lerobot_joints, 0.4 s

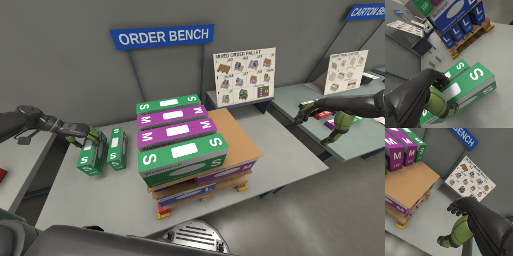R joints 113 83 -88 123 97 -74 17, 396 -296 379, 0 0 -100, 90 44 0, 68, tips 15 5 125, 21 88 126, 4 88 125, -13 89 122, -28 91 109. L joints 81 80 -102 58 138 -76 -101, 392 556 146, 0 0 -100, -39 92 0, 46, tips 16 -16 124, 21 -78 125, 4 -77 125, -12 -77 122, -28 -76 109. Torso joints 408. Base. Camera 101 13 656, 68 9 -73, 14 -99 0
{"right_j1.pos": 113.4, "right_j2.pos": 82.8, "right_j3.pos": -87.5, "right_j4.pos": 123.0, "right_j5.pos": 96.6, "right_j6.pos": -74.0, "right_j7.pos": 16.6, "right_grip.pos": 71, "right_thumb_x.pos": 14.6, "right_thumb_y.pos": 4.9, "right_thumb_z.pos": 124.6, "right_index_x.pos": 21.1, "right_index_y.pos": 88.3, "right_index_z.pos": 125.7, "right_middle_x.pos": 4.1, "right_middle_y.pos": 88.5, "right_middle_z.pos": 125.5, "right_ring_x.pos": -12.9, "right_ring_y.pos": 89.0, "right_ring_z.pos": 121.6, "right_little_x.pos": -27.8, "right_little_y.pos": 90.9, "right_little_z.pos": 108.7, "left_j1.pos": 81.3, "left_j2.pos": 79.6, "left_j3.pos": -101.8, "left_j4.pos": 57.6, "left_j5.pos": 138.1, "left_j6.pos": -75.9, "left_j7.pos": -101.1, "left_grip.pos": 48, "left_thumb_x.pos": 16.3, "left_thumb_y.pos": -16.2, "left_thumb_z.pos": 124.3, "left_index_x.pos": 21.0, "left_index_y.pos": -77.5, "left_index_z.pos": 125.4, "left_middle_x.pos": 4.1, "left_middle_y.pos": -77.3, "left_middle_z.pos": 125.2, "left_ring_x.pos": -12.4, "left_ring_y.pos": -76.9, "left_ring_z.pos": 121.8, "left_little_x.pos": -27.7, "left_little_y.pos": -75.5, "left_little_z.pos": 109.5, "t1.pos": 407.6, "forward.pos": 0.0, "left.pos": 0.0, "turn_left.pos": 0.0}

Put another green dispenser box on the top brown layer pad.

{"right_j1.pos": 113.4, "right_j2.pos": 82.8, "right_j3.pos": -87.6, "right_j4.pos": 123.0, "right_j5.pos": 96.6, "right_j6.pos": -73.9, "right_j7.pos": 16.6, "right_grip.pos": 71, "right_thumb_x.pos": 14.7, "right_thumb_y.pos": 5.0, "right_thumb_z.pos": 124.6, "right_index_x.pos": 21.1, "right_index_y.pos": 88.4, "right_index_z.pos": 125.7, "right_middle_x.pos": 4.1, "right_middle_y.pos": 87.9, "right_middle_z.pos": 125.5, "right_ring_x.pos": -12.9, "right_ring_y.pos": 89.2, "right_ring_z.pos": 121.6, "right_little_x.pos": -27.3, "right_little_y.pos": 91.2, "right_little_z.pos": 108.5, "left_j1.pos": 92.6, "left_j2.pos": 82.8, "left_j3.pos": -93.2, "left_j4.pos": 61.5, "left_j5.pos": 127.4, "left_j6.pos": -88.7, "left_j7.pos": -88.6, "left_grip.pos": 33, "left_thumb_x.pos": 17.5, "left_thumb_y.pos": -50.1, "left_thumb_z.pos": 114.3, "left_index_x.pos": 20.6, "left_index_y.pos": -57.6, "left_index_z.pos": 121.3, "left_middle_x.pos": 4.5, "left_middle_y.pos": -65.5, "left_middle_z.pos": 122.2, "left_ring_x.pos": -11.8, "left_ring_y.pos": -72.2, "left_ring_z.pos": 121.1, "left_little_x.pos": -27.7, "left_little_y.pos": -73.6, "left_little_z.pos": 109.5, "t1.pos": 407.6, "forward.pos": 0.1, "left.pos": 0.0, "turn_left.pos": 0.0}
